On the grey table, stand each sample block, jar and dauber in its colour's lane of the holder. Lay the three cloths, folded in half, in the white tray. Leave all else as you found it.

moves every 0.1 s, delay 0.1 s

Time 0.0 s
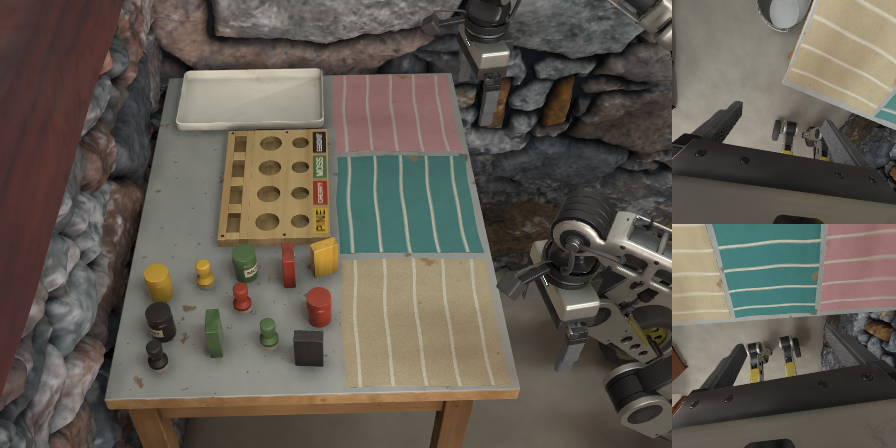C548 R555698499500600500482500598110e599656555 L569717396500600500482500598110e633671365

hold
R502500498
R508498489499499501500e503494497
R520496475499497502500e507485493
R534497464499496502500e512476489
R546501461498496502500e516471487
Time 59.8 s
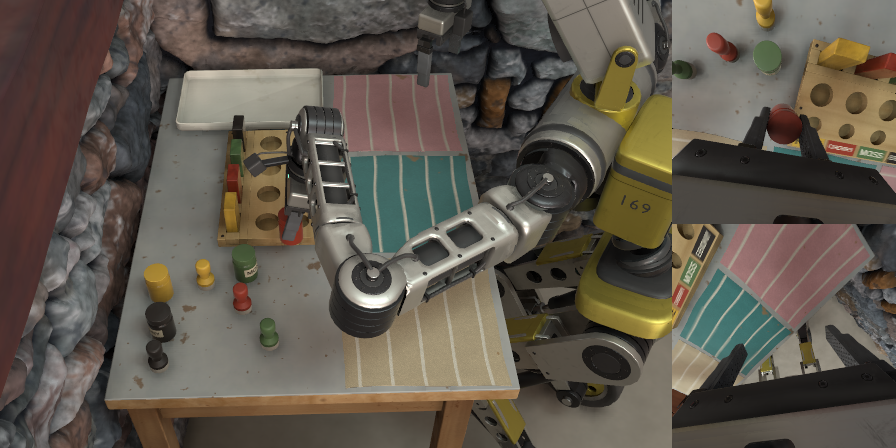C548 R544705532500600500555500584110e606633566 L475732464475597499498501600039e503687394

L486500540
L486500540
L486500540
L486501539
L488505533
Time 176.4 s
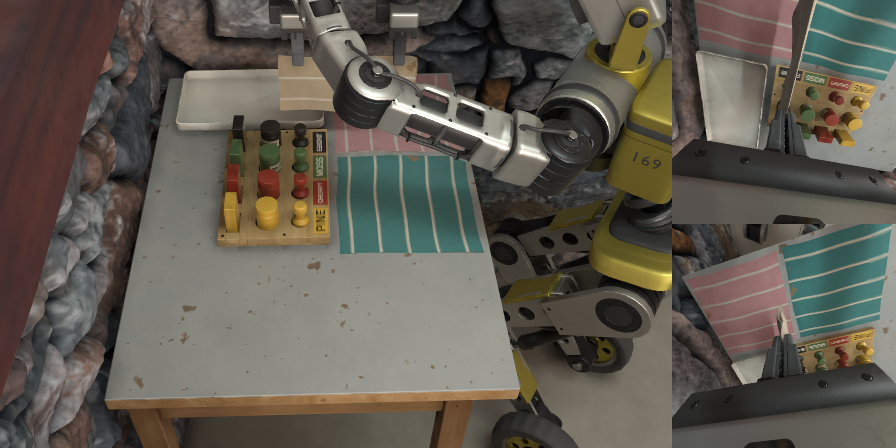C548 R525700531500600500499500400002e586641568 L480700531500600500499500400003e507669469

B504500500
B503500500
hold
hold
hold
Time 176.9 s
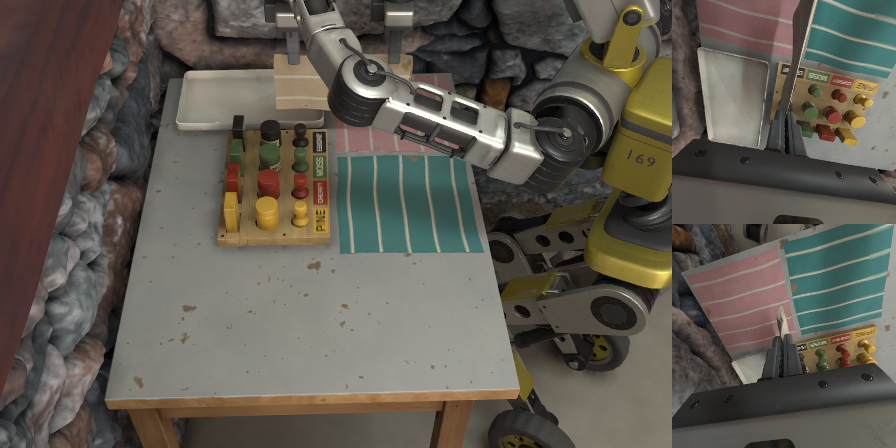C548 R523700531500600500499500400002e585642568 L478701532500600500499500400003e506669469

hold
hold
hold
hold
hold
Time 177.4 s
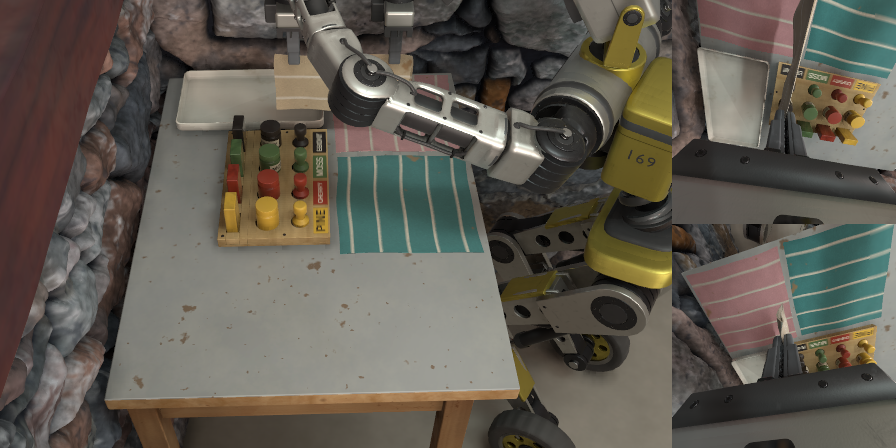C548 R523700531500600500499500400002e585641568 L478701532500600500499500400003e506669469

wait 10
R498500502501500500500 L498500502501500501500
R496500504502500501500 L496500504502500501500
R492501508504499502500 L492501508504499502500
R488501512507499502500 L488501512506499503500
R484501517509499503500 L484501516509498504500
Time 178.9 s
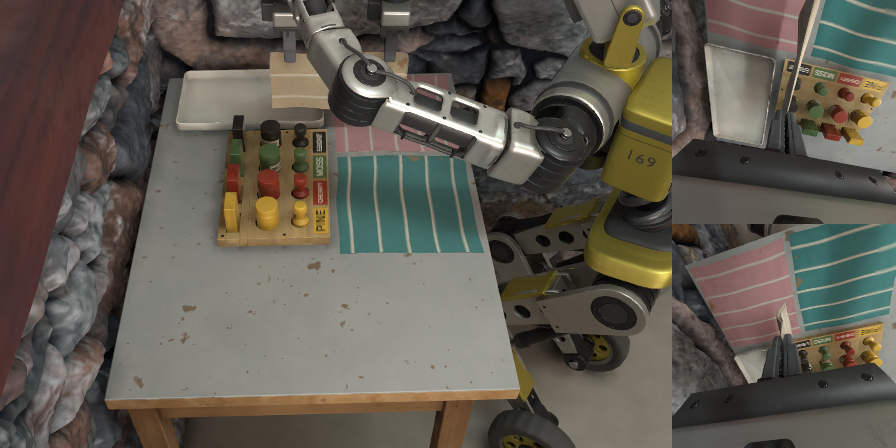C548 R520701535498600506500506400002e584642567 L475701535497600506500506400003e506670470

R481502521511498504500 L480502519511498505500
R480502522511498505500 L479502521511498505500
R479502521511498505500 L479502521511498506500
R479501522512498505500 L479502521511498506500
R479502522512498504500e491511496 L478501521512497506500
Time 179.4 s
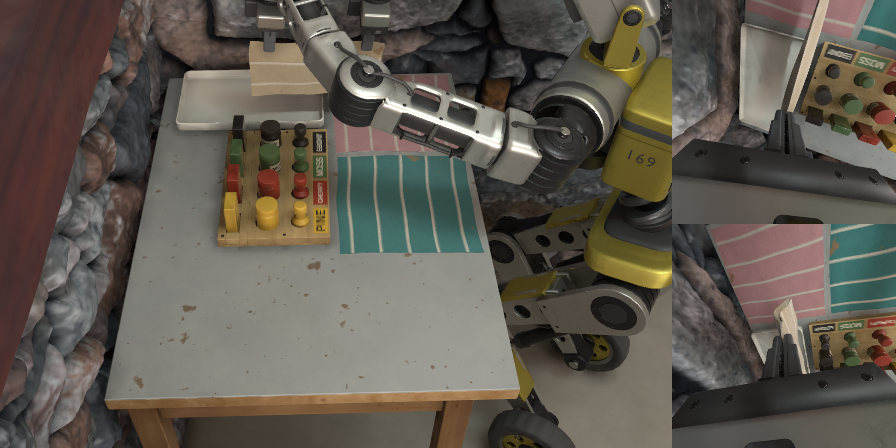C548 R509702547489596526502527404002e581645562 L464702546487596526503527404003e506673474

R479502522511498505500e489513500 L478501521512497506500
R479502522511497505500e490513500 L479502521511498506500
R479501522512498505500e490514499 L479502521511498506500
R479501522512498504500e490515499 L478501521512497505500
R479502521512498504500e490516498 L478502521512497505500
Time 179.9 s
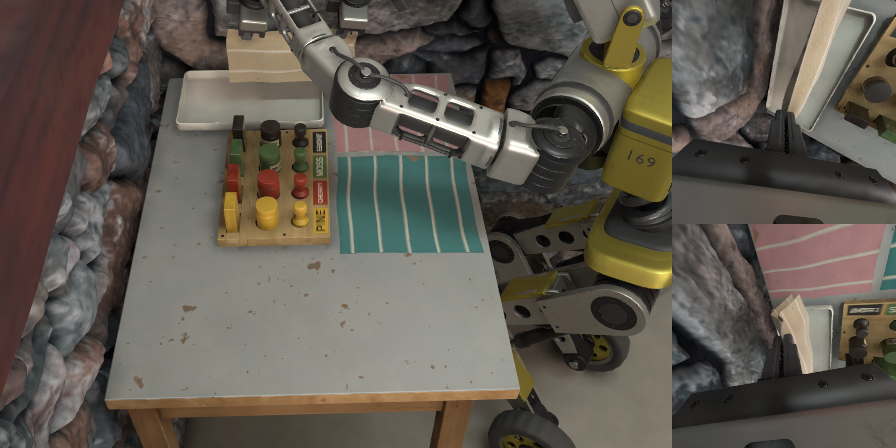C548 R497702559480587545503547412002e575653561 L452703558476586545504547412003e506677478

R480502521511498505500e491515499 L479502521511498506500
R483502518510498504500e493514500 L482502518509498505500
R486501514508498503500e494512501 L486500514507498504500
R491500509505499502500 L490500509505499503500
R495500505503500502500 L494500505503500502500
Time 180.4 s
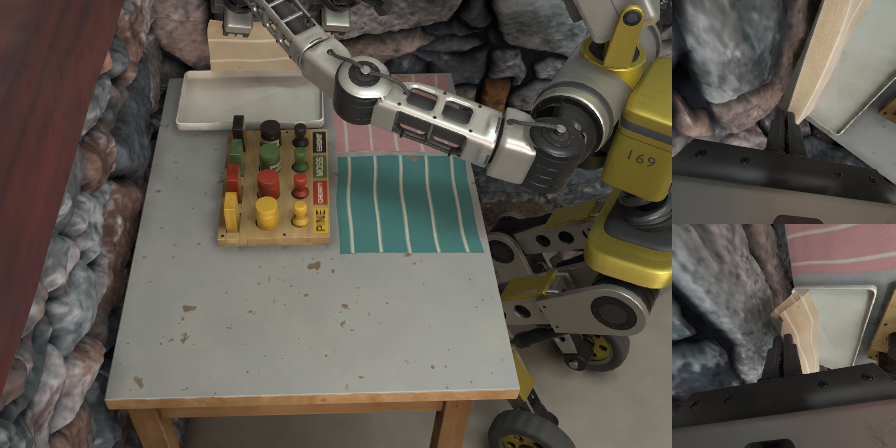C548 R489703568474577558502560420002e571660561 L444703567469576557502560420003e507680483

R498500502 L497500502502499501500
hold
R500500500
hold
hold
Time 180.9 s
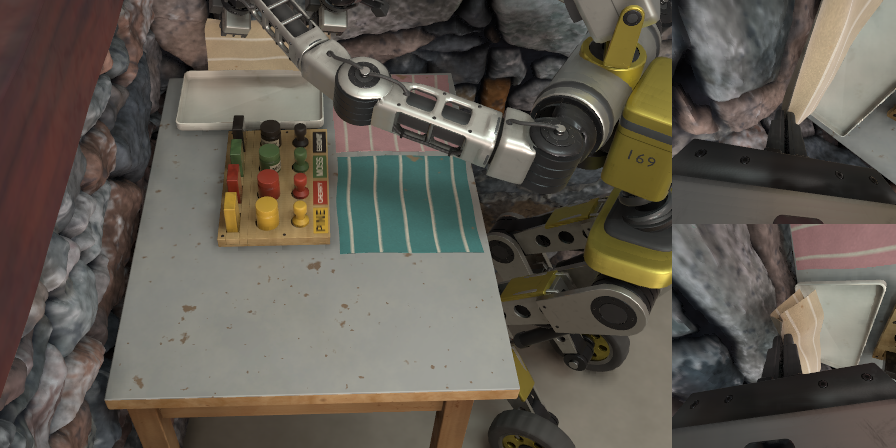C548 R488703568473576559501561421002e571660561 L443703567468575558502562421003e507680483

hold
R501500500
hold
hold
hold
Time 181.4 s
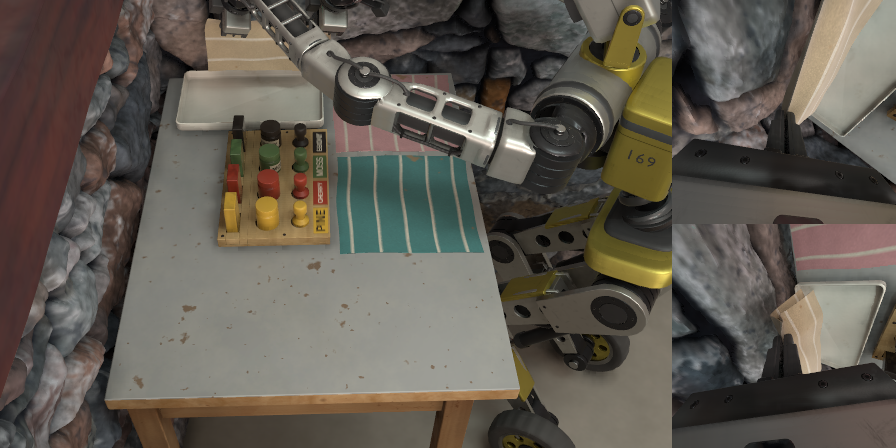C548 R488703568473576559501561421002e571660561 L443703567468575558502562421003e507680483

hold
hold
hold
hold
hold
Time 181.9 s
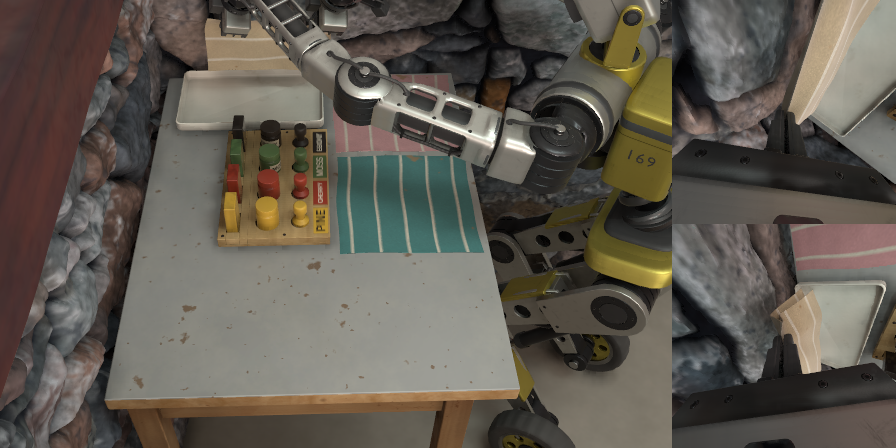C548 R488703568473576559501561421002e571660561 L443703567468575558502562421003e507680483

hold
B506500500
B518500500
B527500499
B526500499
B515500500
